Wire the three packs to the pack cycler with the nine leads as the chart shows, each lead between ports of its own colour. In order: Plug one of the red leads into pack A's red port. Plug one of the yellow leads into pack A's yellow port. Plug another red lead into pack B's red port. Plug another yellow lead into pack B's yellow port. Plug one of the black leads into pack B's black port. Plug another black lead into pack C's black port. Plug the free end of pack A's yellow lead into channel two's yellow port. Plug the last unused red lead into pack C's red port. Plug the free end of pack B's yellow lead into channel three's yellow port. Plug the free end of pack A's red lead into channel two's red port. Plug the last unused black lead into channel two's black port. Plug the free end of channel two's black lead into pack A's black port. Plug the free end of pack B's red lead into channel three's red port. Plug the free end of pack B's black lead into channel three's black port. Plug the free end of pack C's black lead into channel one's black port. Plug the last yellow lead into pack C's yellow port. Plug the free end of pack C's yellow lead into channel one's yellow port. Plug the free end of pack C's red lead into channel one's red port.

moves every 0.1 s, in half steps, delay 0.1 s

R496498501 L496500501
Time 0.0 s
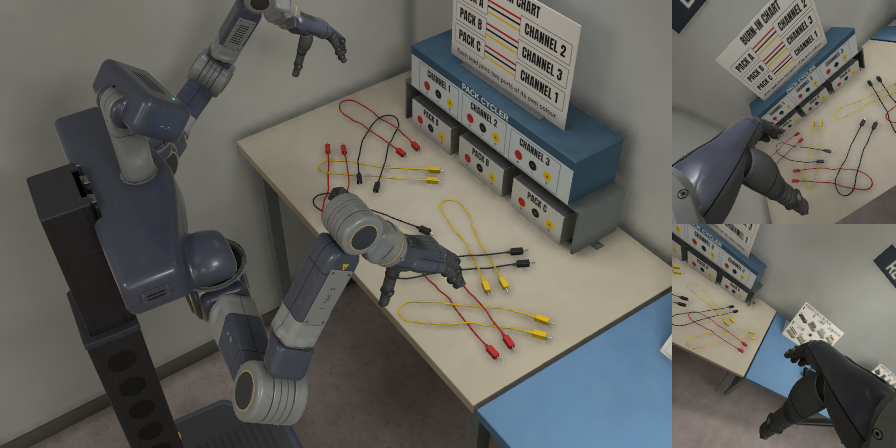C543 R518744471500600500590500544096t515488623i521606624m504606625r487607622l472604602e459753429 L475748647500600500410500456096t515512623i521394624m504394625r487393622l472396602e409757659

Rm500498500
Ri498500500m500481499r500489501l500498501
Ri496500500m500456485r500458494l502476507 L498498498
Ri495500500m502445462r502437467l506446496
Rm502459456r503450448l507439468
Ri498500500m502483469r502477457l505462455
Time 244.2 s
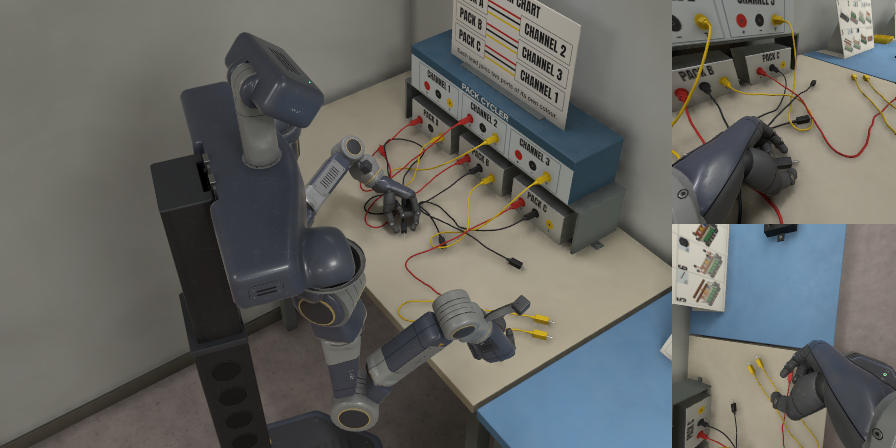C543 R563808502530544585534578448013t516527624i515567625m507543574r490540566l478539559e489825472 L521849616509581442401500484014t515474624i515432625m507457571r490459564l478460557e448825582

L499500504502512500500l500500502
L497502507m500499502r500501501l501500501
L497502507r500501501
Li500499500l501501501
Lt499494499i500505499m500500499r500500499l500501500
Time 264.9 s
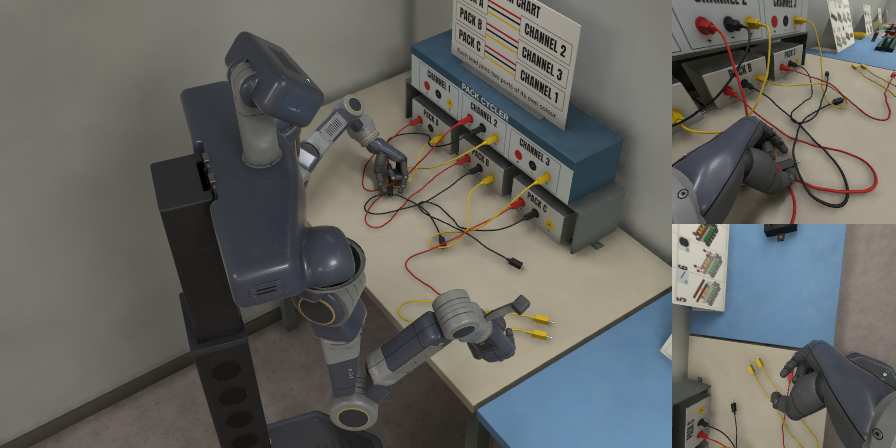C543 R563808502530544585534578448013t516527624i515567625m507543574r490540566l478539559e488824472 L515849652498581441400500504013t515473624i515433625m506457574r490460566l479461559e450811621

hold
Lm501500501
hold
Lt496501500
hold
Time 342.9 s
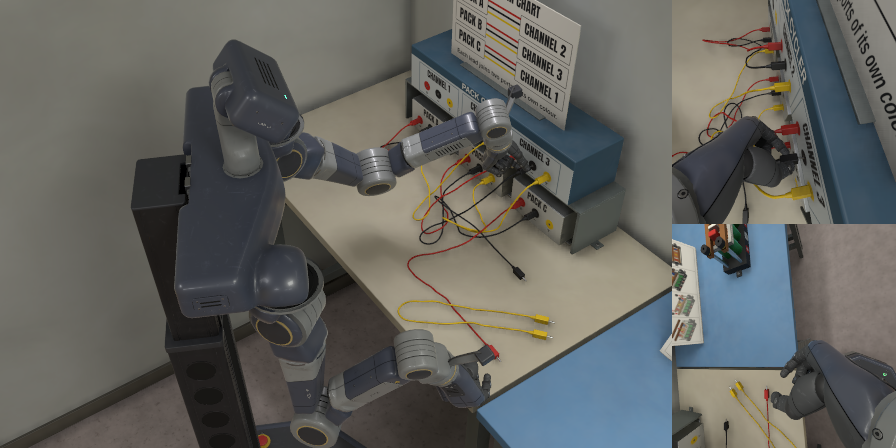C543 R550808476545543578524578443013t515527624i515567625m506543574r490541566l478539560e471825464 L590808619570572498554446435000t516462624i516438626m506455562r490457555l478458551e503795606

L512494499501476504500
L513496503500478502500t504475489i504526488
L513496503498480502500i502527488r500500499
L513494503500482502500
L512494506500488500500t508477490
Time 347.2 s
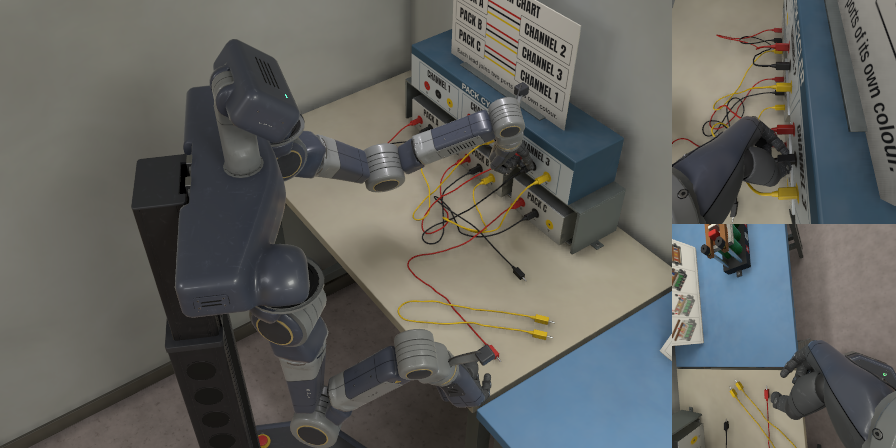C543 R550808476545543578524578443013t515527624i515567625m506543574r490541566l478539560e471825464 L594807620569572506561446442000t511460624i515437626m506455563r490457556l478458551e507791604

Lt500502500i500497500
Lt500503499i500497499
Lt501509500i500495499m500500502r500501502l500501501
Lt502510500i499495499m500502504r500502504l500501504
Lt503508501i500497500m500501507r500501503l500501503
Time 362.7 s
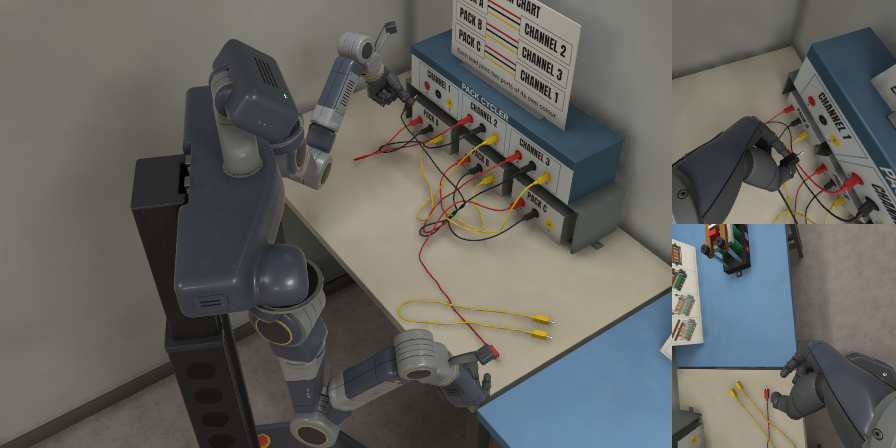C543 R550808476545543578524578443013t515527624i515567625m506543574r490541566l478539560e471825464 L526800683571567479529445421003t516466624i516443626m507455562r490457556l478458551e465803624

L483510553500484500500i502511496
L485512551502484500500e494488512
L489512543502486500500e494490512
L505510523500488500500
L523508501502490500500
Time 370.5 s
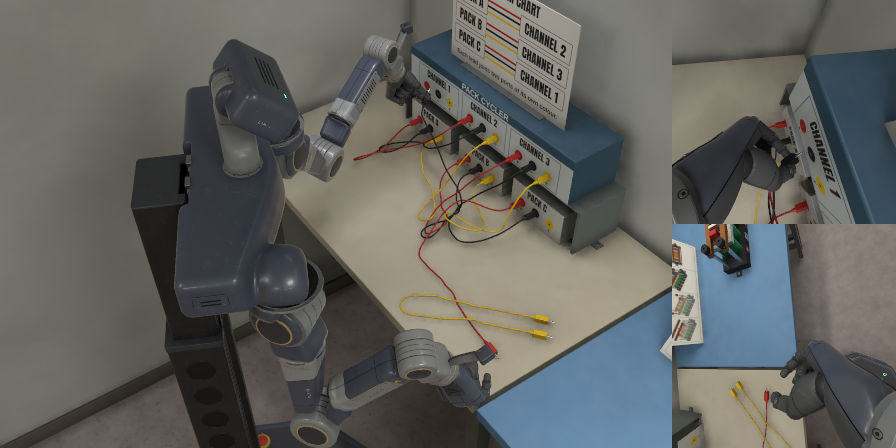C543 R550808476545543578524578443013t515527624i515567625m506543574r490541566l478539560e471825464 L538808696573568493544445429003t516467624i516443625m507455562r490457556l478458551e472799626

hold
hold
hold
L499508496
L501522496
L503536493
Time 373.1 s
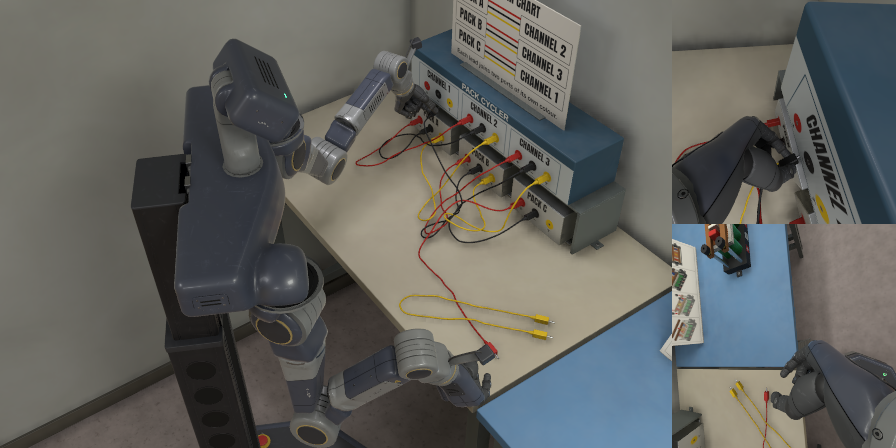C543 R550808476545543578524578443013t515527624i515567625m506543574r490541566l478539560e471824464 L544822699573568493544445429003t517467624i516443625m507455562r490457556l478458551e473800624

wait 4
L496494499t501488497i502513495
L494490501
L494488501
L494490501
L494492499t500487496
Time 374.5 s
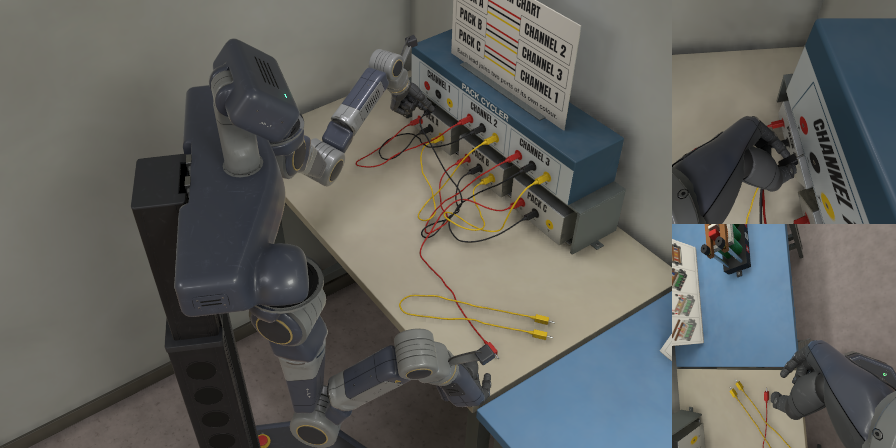C543 R550808476545543578524578443013t515527624i515567625m506543574r490541566l478539560e471824464 L540819698573568494544445429003t517467624i516443625m507455562r490457556l478458551e471802623

L485484487
L491472490
L496462491
L498458492
L499464496
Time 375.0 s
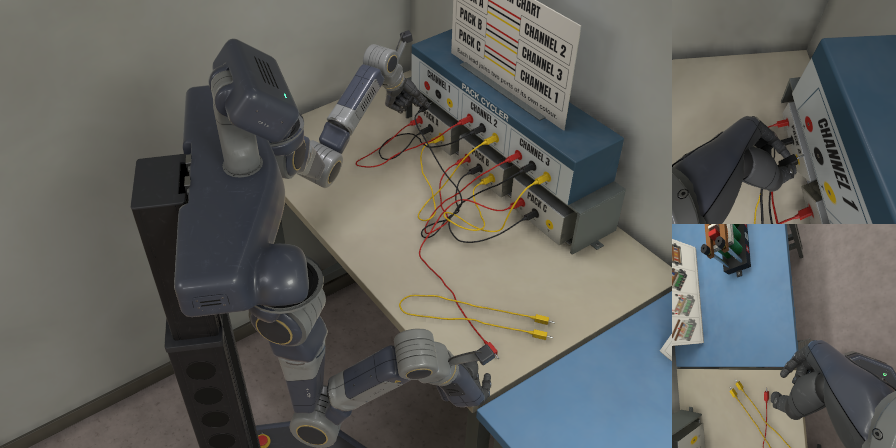C543 R550808476545543578524578443013t515527624i515567625m506543574r490541566l478539560e471824464 L538813696573568494544446429003t517467624i516443625m507455562r490457556l478458551e471802623

L500474500
L500484500
L500490498
hold
hold
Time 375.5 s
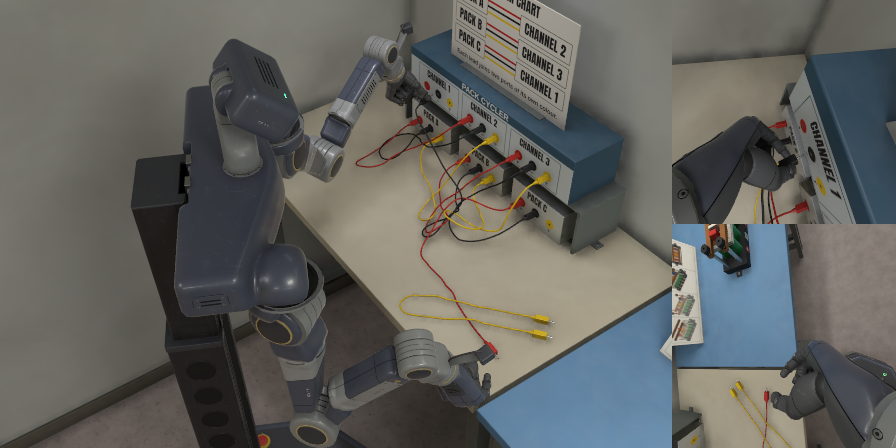C543 R550808476545543578524578443013t515527624i515567625m506543574r490541566l478539560e471824464 L538808696573568493544445429003t516467624i516443625m507455562r490457556l478458551e472799625

hold
hold
hold
hold
hold
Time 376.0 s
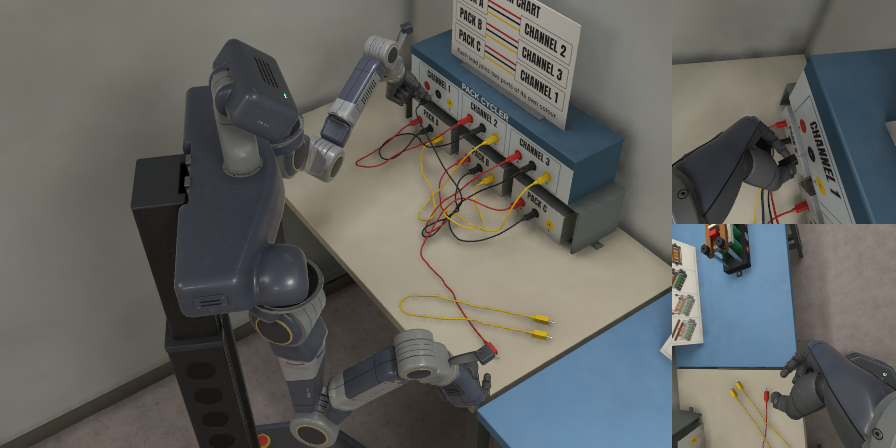C543 R550808476545543578524578443013t515527624i515567625m506543574r490541566l478539560e471824464 L538808696573568493544445429003t516467624i516443625m507455562r490457556l478458551e472799625

hold
hold
hold
hold
hold
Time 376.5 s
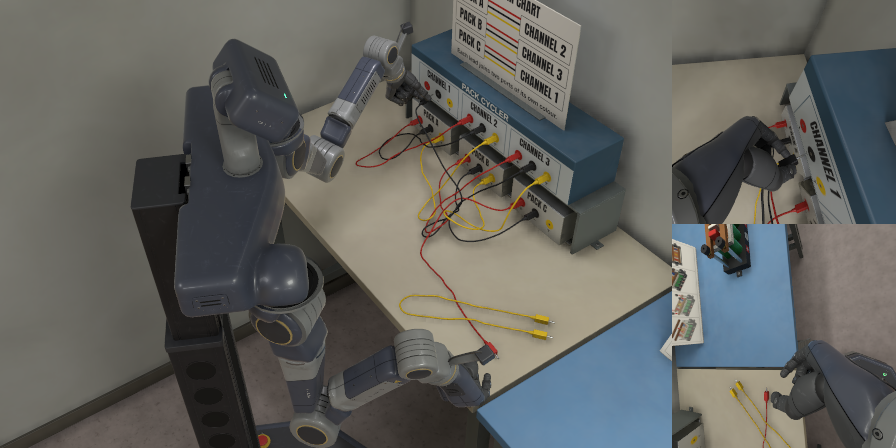C543 R550808476545543578524578443013t515527624i515567625m506543574r490541566l478539560e471824464 L538808696573568493544445429003t516467624i516443625m507455562r490457556l478458551e472799625

L498496498
hold
hold
hold
hold
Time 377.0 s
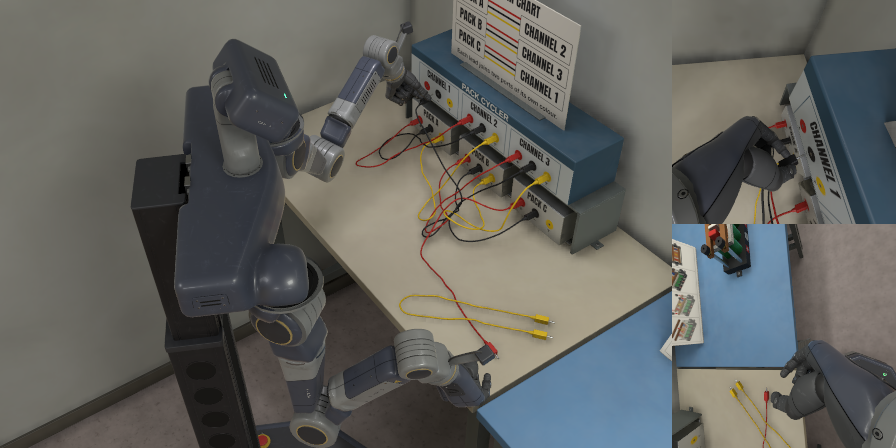C543 R550808476545543578524578443013t515527624i515567625m506543574r490541566l478539560e471824464 L538808696573568493544445429003t516467625i516444625m507455562r490457556l478458551e472799625

Li502511496
hold
hold
hold
hold
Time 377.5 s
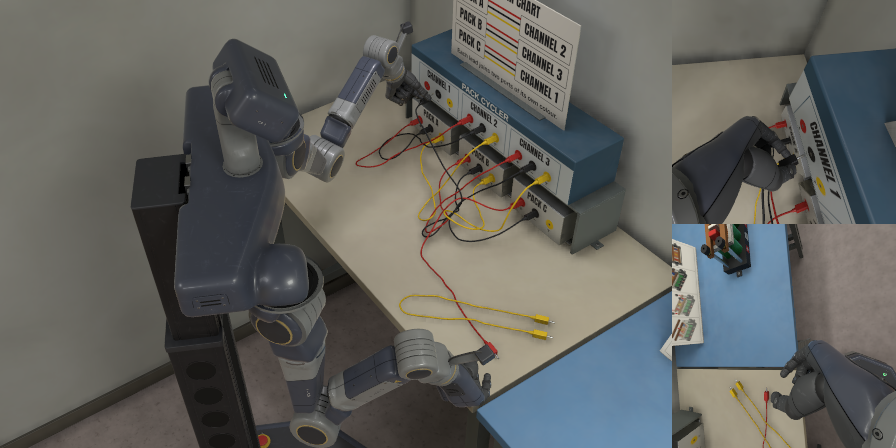C543 R550808476545543578524578443013t515527624i515567625m506543574r490541566l478539560e471824464 L538808696573568493544445429003t516467624i517443625m507455562r490457556l478458551e472799625

hold
hold
L502500502499506504500
L505502505495514507500
L508500508494518510500
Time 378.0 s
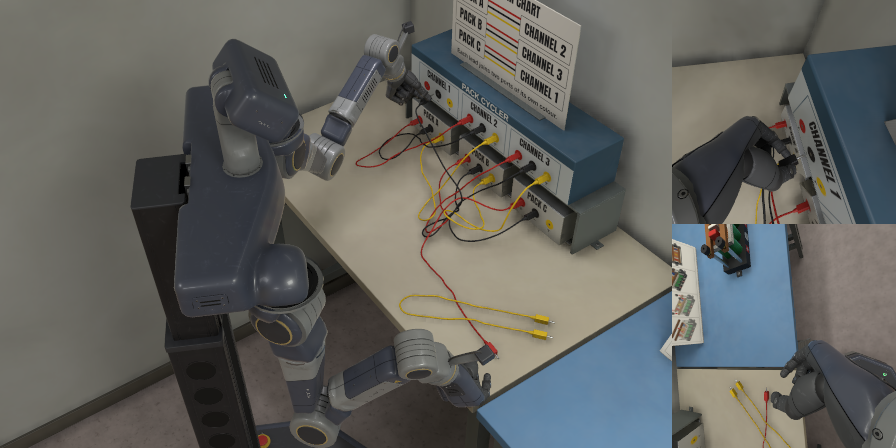C543 R550808476545543578524578443013t515527624i515567625m506543574r490541566l478539560e471824464 L539809696572569490543446428003t516467624i517443625m507455562r490457556l478458551e472799626

L508500508496516509500e505470523
L507498505497510505500
L505498505
L509496504
L509498502
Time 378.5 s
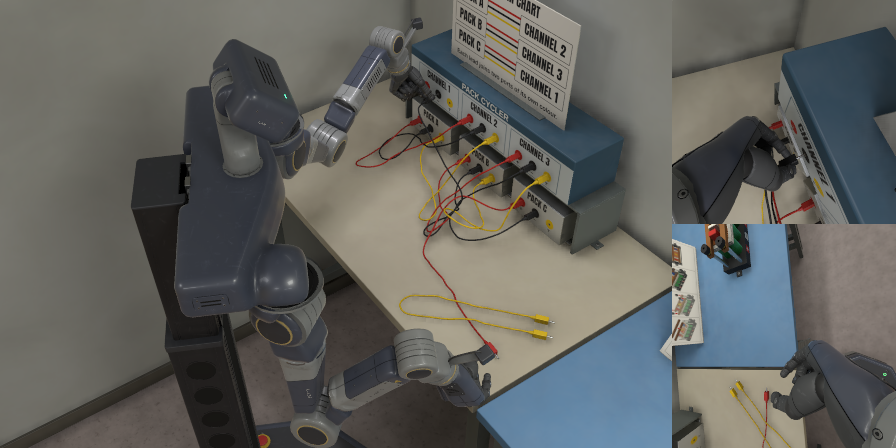C543 R550808476545543578524578443013t515527624i515567625m506543574r490541566l478539560e471825464 L541809698567572481538445426003t516467624i517443625m507455562r490457556l478458551e474792631

L504498501
Lt502484495i502513495
Lt503482494i502516494
Lt503479492i503519492
Lt503476490i503521490
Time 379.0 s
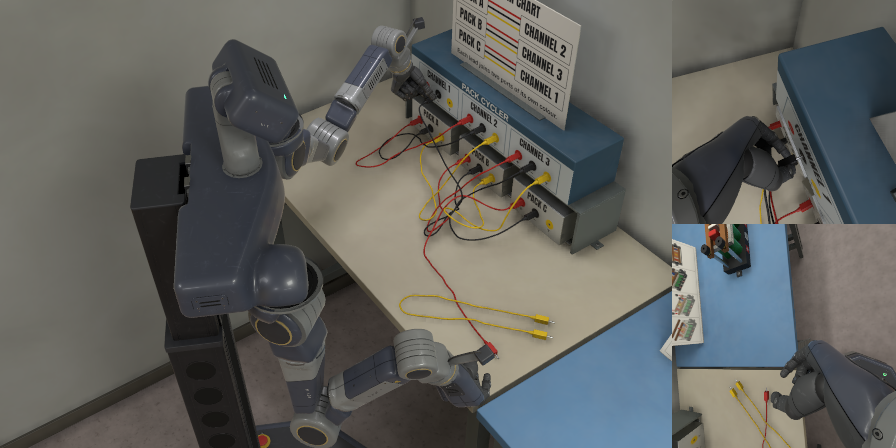C543 R549808476545543578524578443013t515527624i515567625m506543574r490541566l478539560e471825464 L542809698567572481538445426003t515467624i516443625m507455562r490457556l478458551e475791631

Lt504474489i504524488
L502494500502500500500t504472488i501528486
hold
Lt506472488i505527487
L500496498502498498500t506473488
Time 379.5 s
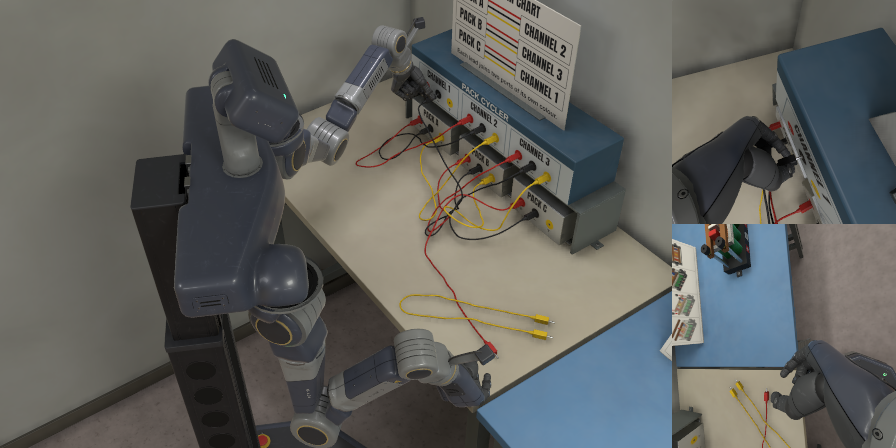C543 R550808476545543578524578443013t515527624i515567625m506543574r490541566l478539560e471825464 L542809699566572481539446426002t515465624i517443625m507455562r490457556l478458551e475791631

L503496497502486498500t506474489i505526488
L507494496500476500500
L509494496500474500500t506475489i505525488
L512494499502476500500
L511494504504476499500
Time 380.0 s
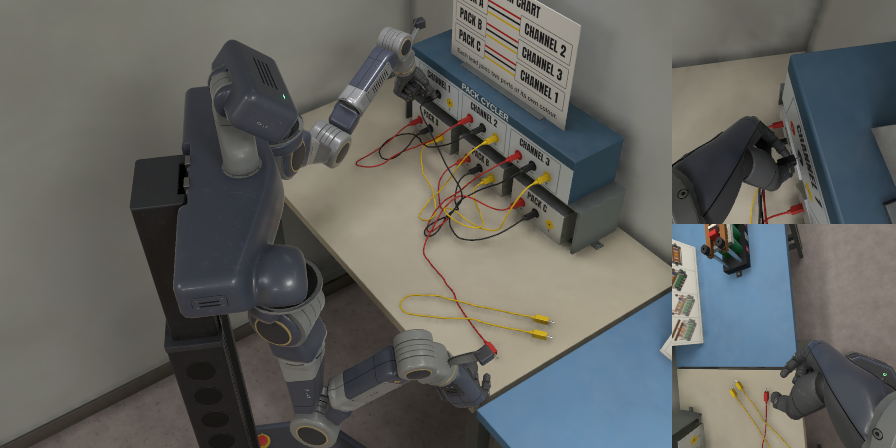C543 R549808476545543578524578443013t515527624i515567625m506543574r490541566l478539560e471825464 L544809698569572494552446434001t514465624i516443625m507455562r490457556l478458551e477792629

L511494504504478499500t507476491i505524489
L512494506502488500500
L510494508
L512496506
L511498502t510477491
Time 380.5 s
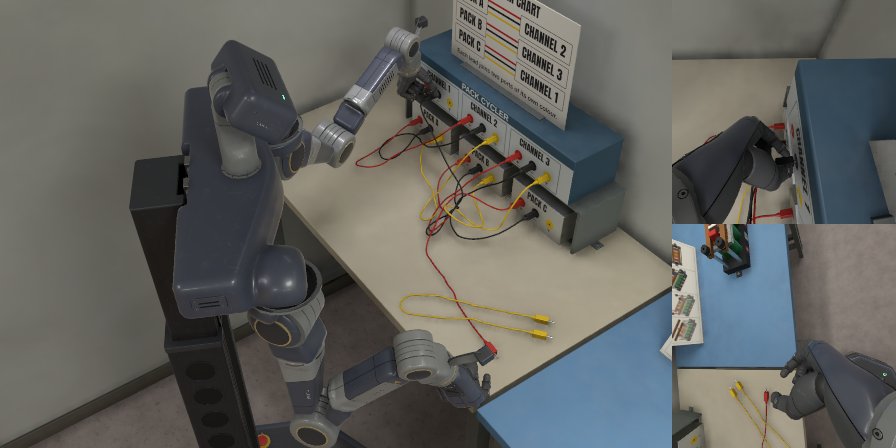C543 R549808476545543578524578443013t515527624i515567625m506543574r490541566l478539560e472825464 L544808700569573502558447439001t512465624i516442625m507455562r490457556l478458551e479791629

L513500501
L513502503
L512502506
L510500510
L510498508
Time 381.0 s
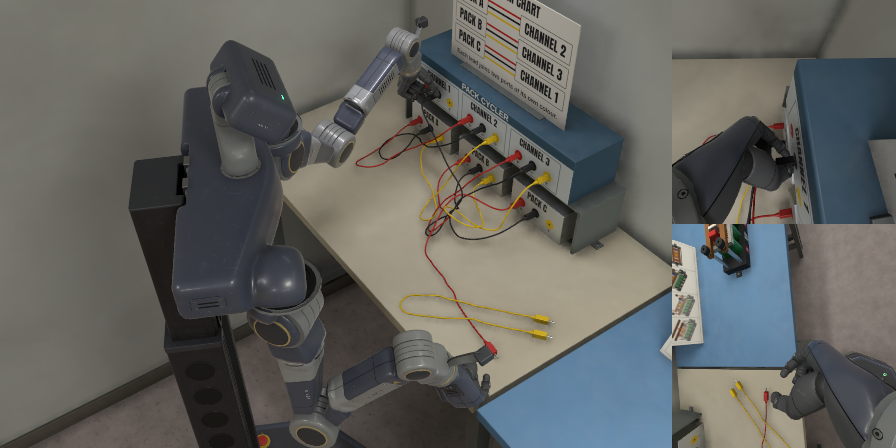C543 R549808476545543578524578443013t515527624i515567625m506543574r490541566l478539560e472825464 L545808700569573502558446439001t513465624i516442625m507455562r490457556l478458551e480791629

L509494504
L511496504
L515496501t511477491
L515498503
L513502503
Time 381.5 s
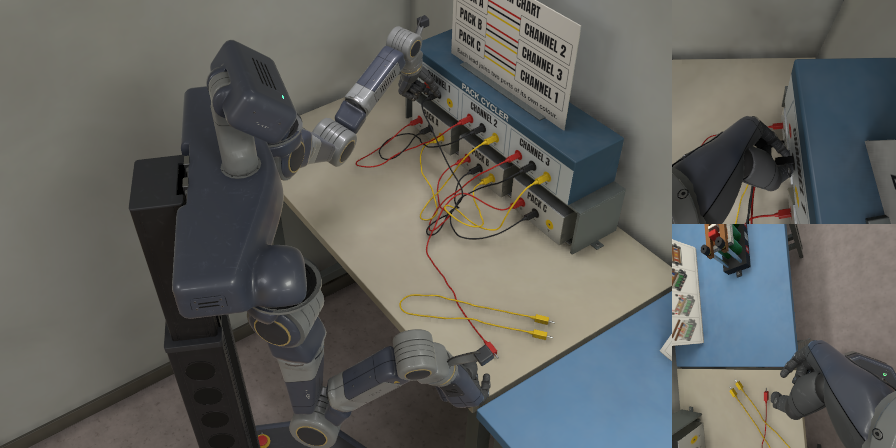C543 R549808476545543578524578443013t515527624i515567625m506543574r490541566l478539560e472825464 L545808700568573502558446439001t513464623i516442626m507455562r490457556l478458551e480791629

L506502501502508498500
L500502498500518498500
L495502495500520498500
L490500492500516498500
L492500492
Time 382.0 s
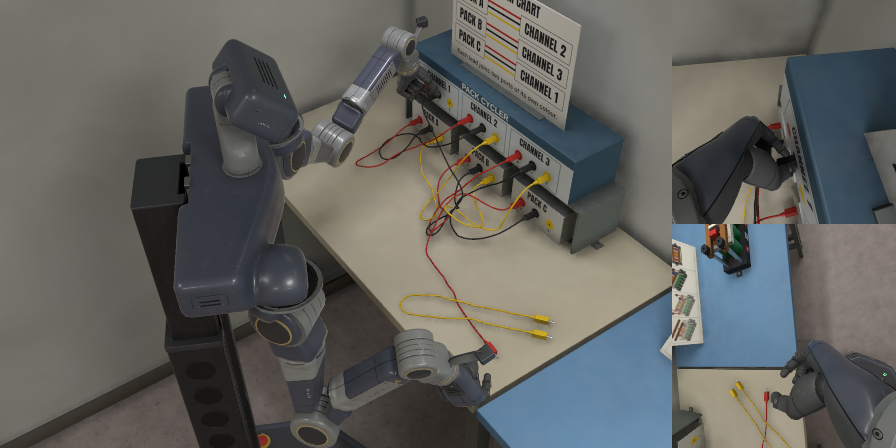C543 R550808476545544578524578443013t515527624i515567625m506543574r490541566l478539560e472825464 L545808699569572493549446432002t517465624i516442625m507455562r490457556l478458551e478792629

hold
hold
Lt502488496i502512495
Lt499500500i500501500
L494498493498502502500t500502500i500499500
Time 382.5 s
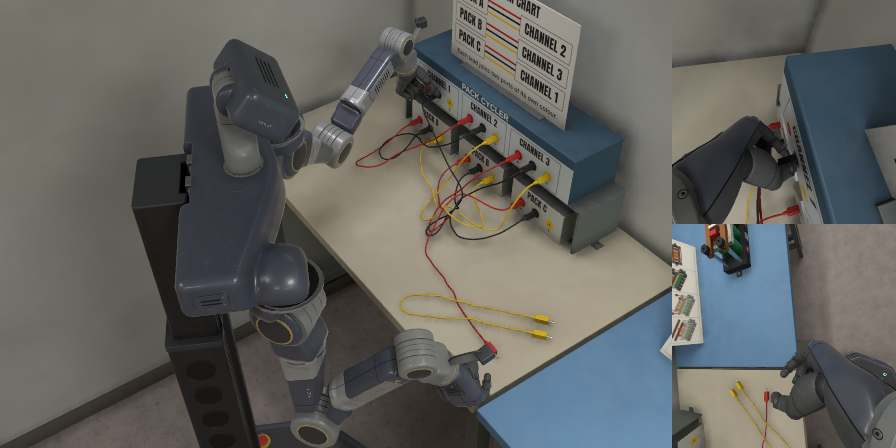C543 R550808476545543578524578443013t515527624i515567625m506543574r490541566l478539560e471825464 L545809699569572492549446432003t518466624i516441626m507455562r490457556l478458551e477792629

Lt500503500i500498500
L497498497500500500500t500504500i500497500
Lt499506500i499493499m500500502r500501502l500501501
L498498498t498505500m500503504r500500504l501503503
Lt497503500m500501506r500501504l501502505
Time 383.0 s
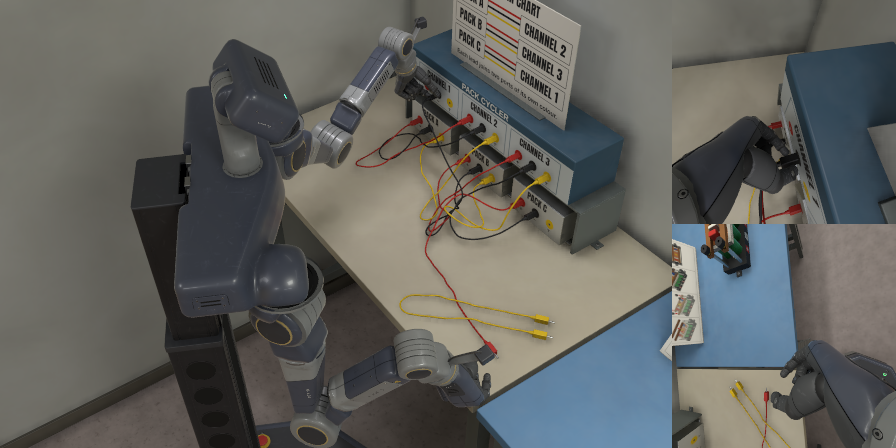C543 R550808476545543578524578443013t515527624i515567625m506543574r490541566l478539560e471825464 L544809699569572492549446432011t518471624i515436625m507455563r490457557l478459551e477792629

Li500499500m500502505r500503504
Lm500500506r500503504l500500502
Lr500501504l500500502
Lm500499504r500499503
L493494497m500500502r500500502l500500502
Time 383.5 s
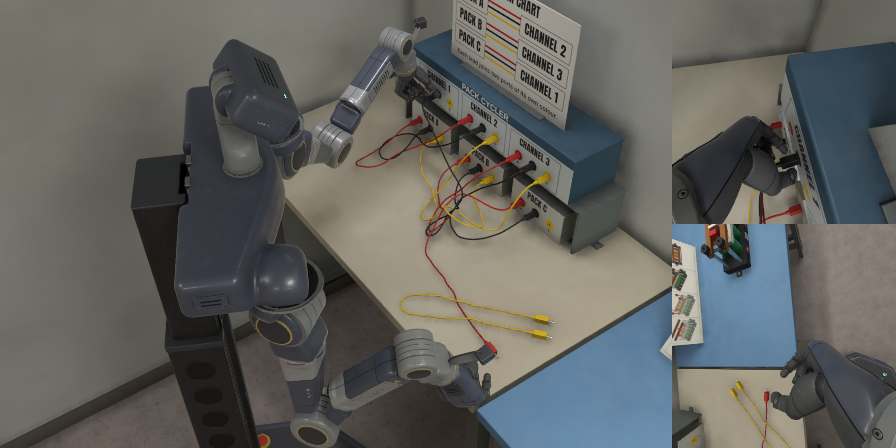C543 R550808476545543578524578443013t515527624i515567625m506543574r490541566l478539560e471825464 L544809699569572492549446432013t515473624i515433625m507457572r490460564l478461557e477792629

L487486499m500500502r500500502
L479478499l500500502
L472468496m499499501e484494510
L480468476504506499500l501500501
L499476441508514500500
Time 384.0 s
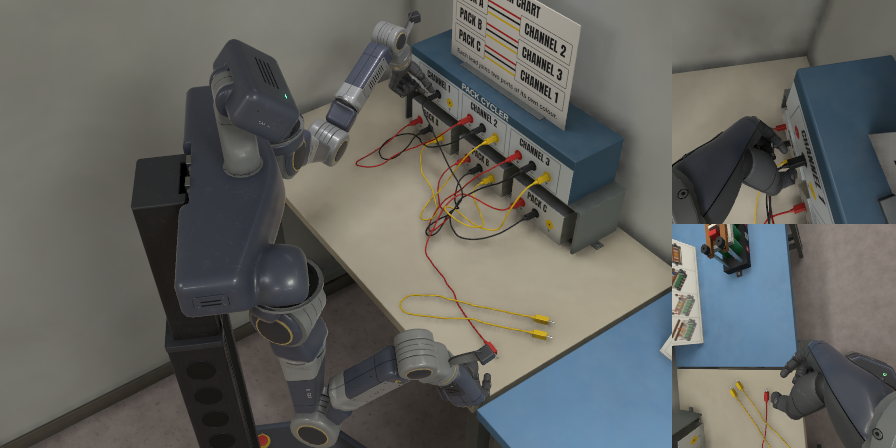C543 R550808476545543578524578443013t515527624i515567625m506543574r490541566l478539560e471825464 L539803697569572492547447430014t515473624i515433625m506457574r490460566l478461559e474792630

L518484408511520502500
L530486390513524503500
L533488384515524503500
L534490381515526503500e498534466
L534492379513526501500e499528469
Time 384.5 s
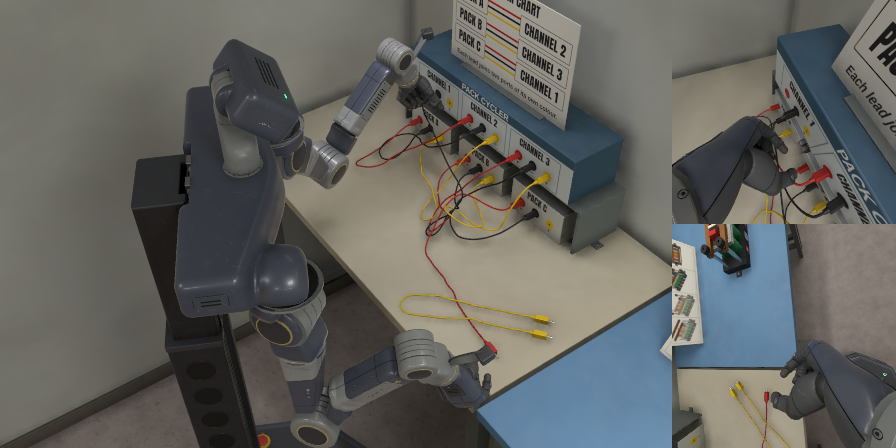C543 R550808476545543578524578443013t515527624i515567625m506543574r490541566l478539560e471825464 L546800671566575488534456417014t515473624i515433625m506457574r490460566l479461559e474802622

L534494379512524499500e505526468
L534498381512520499500e511522467
L534498381511520502500e514518470
L534498381511520502500e517512474
L534498381510520500500e519510473
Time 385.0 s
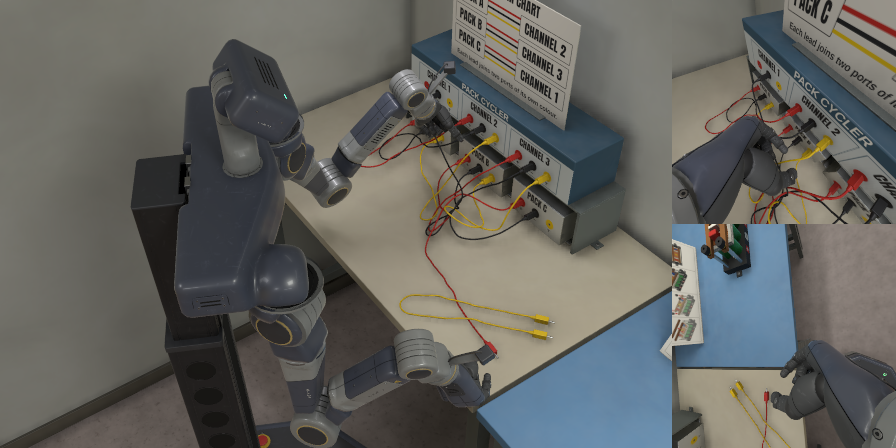C543 R550808476545543578524578443013t515527624i515567625m506543574r490541566l478539560e471825464 L555799639562577484516467407014t515473624i515433625m506457574r490460566l479461559e475808614

L533500382510520500500e523508474
L533500382510520500500e528504477
L533500382510520500500e532500478
L533500384510520498500e536496477
L533500384510520498500e540492477
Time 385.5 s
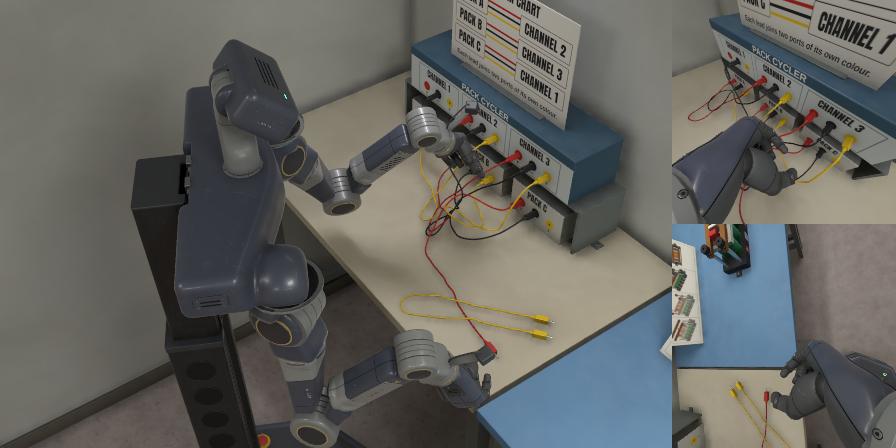C543 R550808476545543578524578443013t515527624i515567625m506543574r490541566l478539560e471825464 L564799606559579481498477403014t515473624i515433625m506457574r490460566l479461559e482810607

L533500384512518497500e546488475
L532512388512518497500e537492473
L530534397510518498500e522500468
L525556404508518498500e507510468
L523572411508516498500e497514470
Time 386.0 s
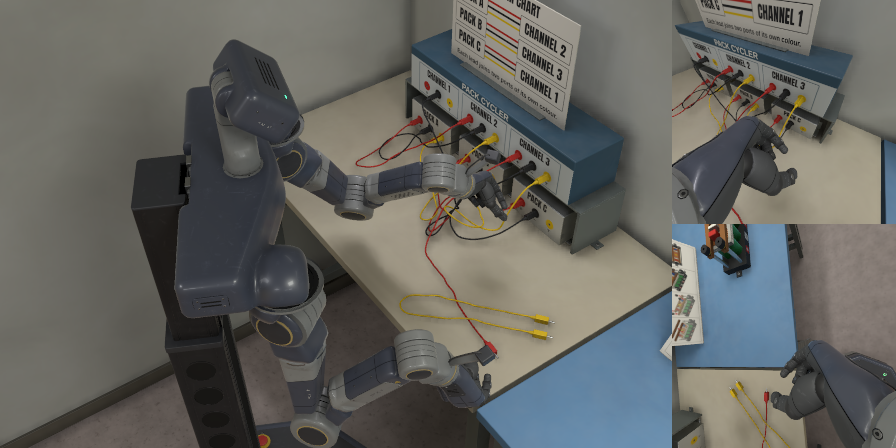C543 R550808476545543578524578443013t515527624i515567625m506543574r490541566l478539560e471825464 L573805575557580479481488403014t515473624i515433625m506457574r490460566l479461559e492808599

L524578415510516498500
L523580413510516498500
L523582413508516498500
L524580415508516498500
L519574430506514499500e515498476
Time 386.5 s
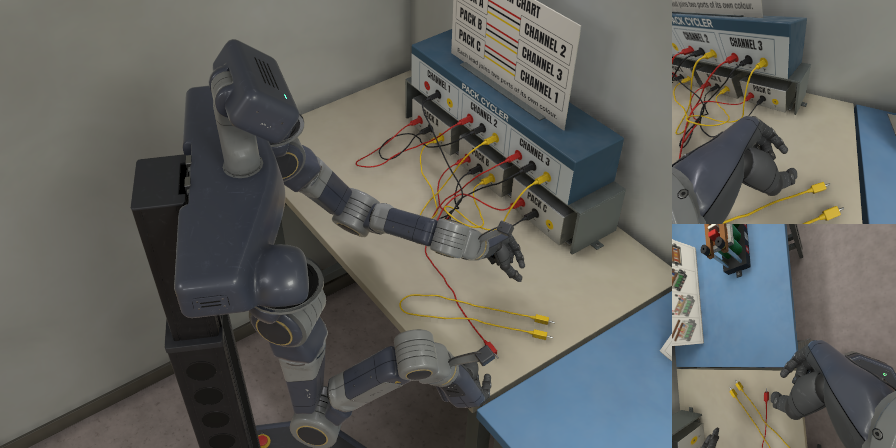C543 R550808476545543578524578443013t515527624i515567625m506543574r490541566l478539560e471824464 L580827550554581478466497406014t515473624i515433625m506457574r490460566l479461559e492812590

L514566452503510497500e509498484
L506550474502506498500e502502489
L500528490
L498510500500500500500
hold
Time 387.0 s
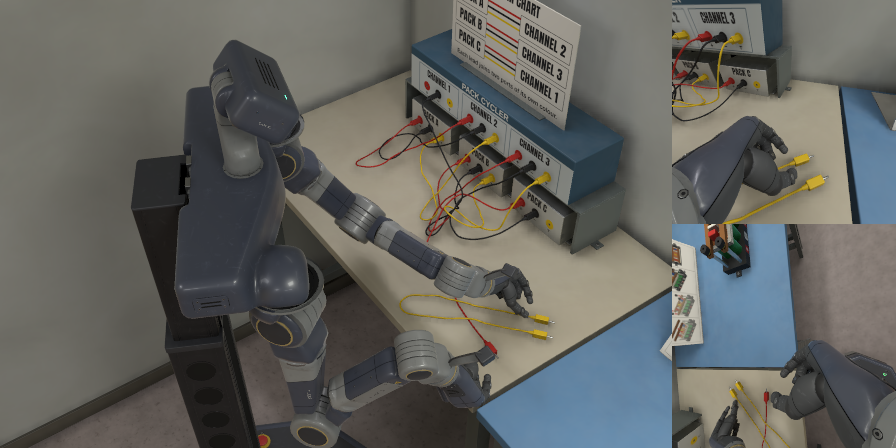C543 R550808476545543578524578443013t515527624i515567625m506543574r490541566l478539560e471825464 L583841540554581477460500408014t515473624i515433625m506457574r490460566l479461559e494812585

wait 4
L499500504
hold
hold
hold
L508504498500498500500
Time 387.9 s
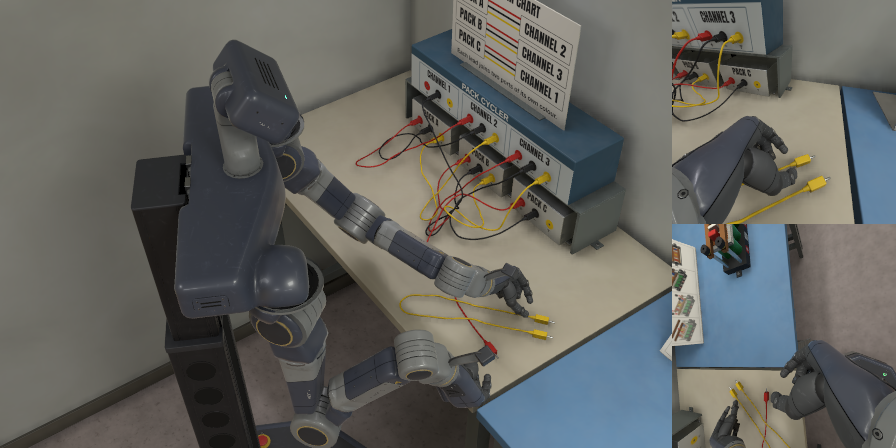C543 R550808476545543578524578443013t515527624i515567625m506543574r490541566l478539560e471825464 L583841541554581477460500408014t515473624i515433625m506457574r490460566l479461559e493812586

L518510498500496498500
L526516496500494498500
L530520495500494500500
L523522495500496500500
L513522495
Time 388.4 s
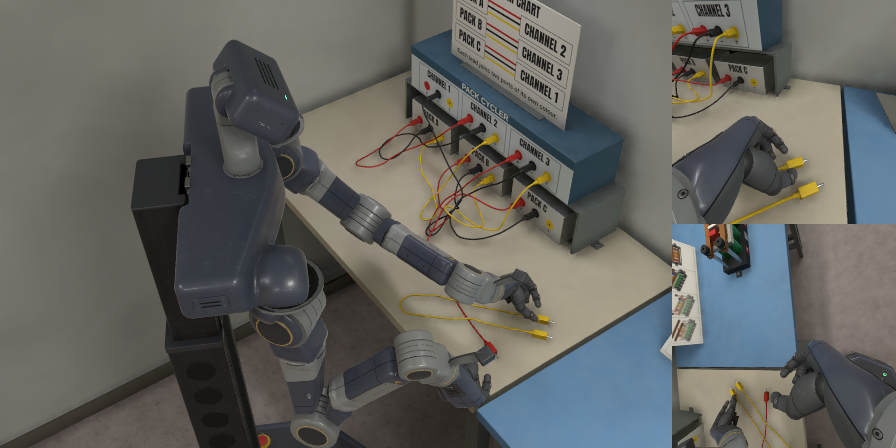C543 R550808476545543578524578443013t515527624i515567625m506543574r490541566l478539560e471825464 L589845540555581479464500407014t515473624i515433625m506457574r490460566l479461559e498810582

L506518499
L502514500
L500508500
hold
hold
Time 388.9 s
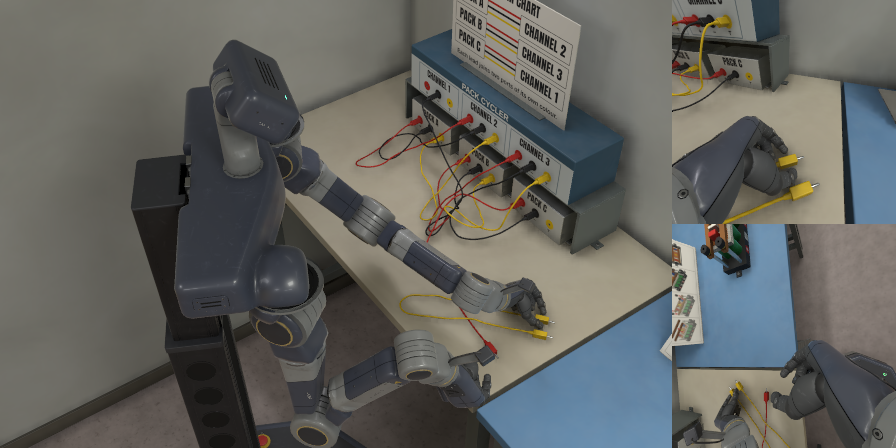C543 R550808476545543578524578443013t515527624i515567625m506543574r490541566l478539560e471825464 L591850539555581479464500407013t515473624i515433625m506457574r490460566l479461559e499809580

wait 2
Lt500496500i500504500
hold
Lt499496500i500504500
Lt499496500i500504500
Lt499496500i500504500
L497498503t499496500i500504500
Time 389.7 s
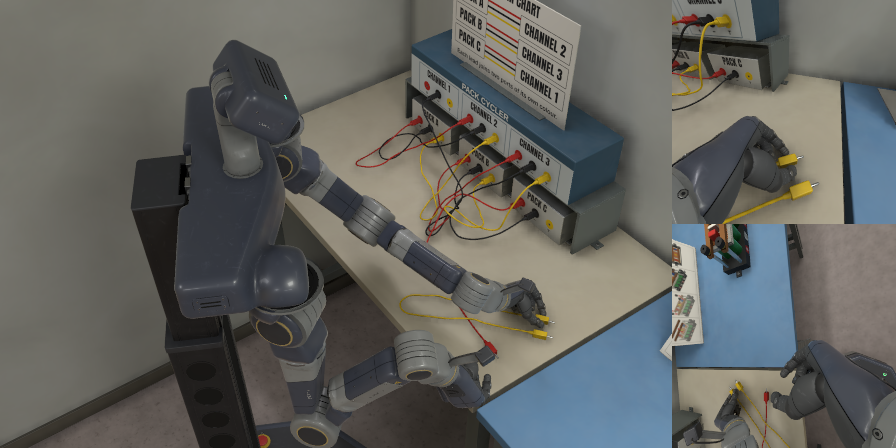C543 R550808476545543578524578443013t515527624i515567625m506543574r490541566l478539560e471825464 L591850539555581479464500407006t516469624i516438625m506456574r490460566l479461559e499809580

L497490503t499496500i500504500
L498476500t499500500i500501500
L499456504498498498500t501493498i501507498m500500499r500500499l500500499
L497438513496494499500t502486495i503514495m500500497r500500497l500500497e512488509
L498414525492486500500t502481493i503517493e519482512
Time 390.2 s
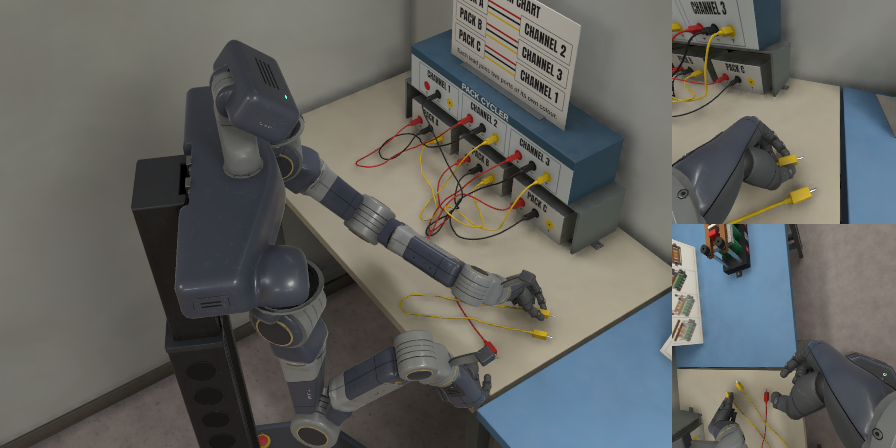C543 R550808476545543578524578443013t515527624i515567625m506543574r490541566l478539560e471825464 L591843540555580479466499406003t515466624i516441625m506456574r490460566l479461559e499809581

L498398537488480501500m500500497r500500497l501500497e523480511
L498392544484476502500i503518493m500500497r500500497l501499498e525476509
L497392548484474500500m500500497l501499498e528472508
L497406558481470498500m500500497r500500497l500500498e525474511
L496428573477466499500
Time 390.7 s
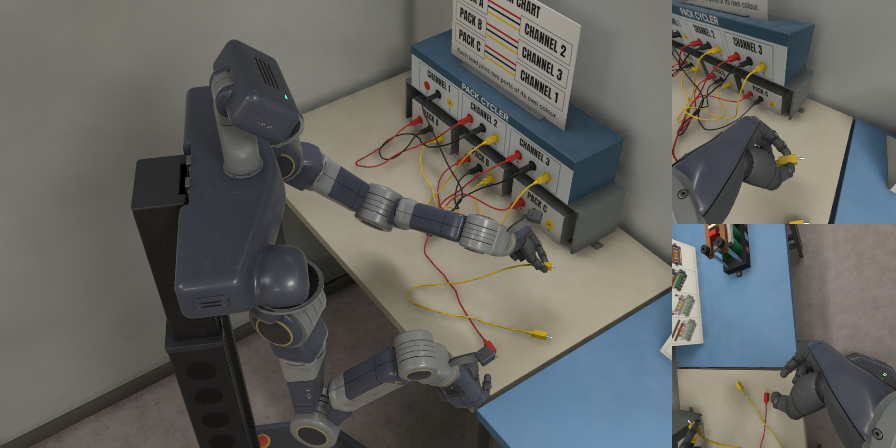C543 R550808476545543578524578443013t515527624i515567625m506543574r490541566l478539560e471825464 L591813553560577481489484402001t515464624i518441625m506456568r490460561l479460554e506802585

L497458593473460498500t503483494m501500497r500499497l500500498
L496488610471454498500
L496512610470454496500t504483494m500500497r500499498l500499498e483508524
L496532599474458496500
L495564579481466496500m500499498r499499498l500499499
